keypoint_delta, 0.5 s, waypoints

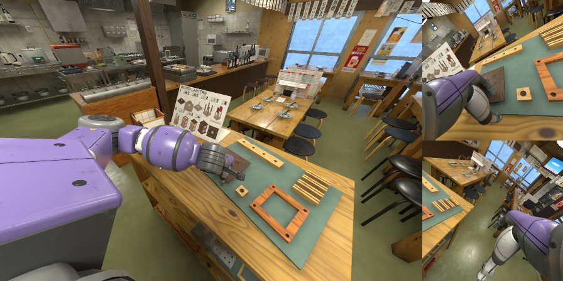R 504 201 -49, 0 100 0, 65 0 76, 96, tips 15 -12 123, 21 106 124, 4 106 125, -13 107 122. L 55 447 354, 0 100 2, -39 2 -92, 42, tips 15 -18 124, 24 -75 125, 7 -76 125, -10 -40 66. Base. Head 40 37. Camera 555, 0 60 80, 100 0 0

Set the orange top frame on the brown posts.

R500500500t500500500 L655550380481500517522502475t500501500i500500500m500500500r500499500 B500500500 E500500
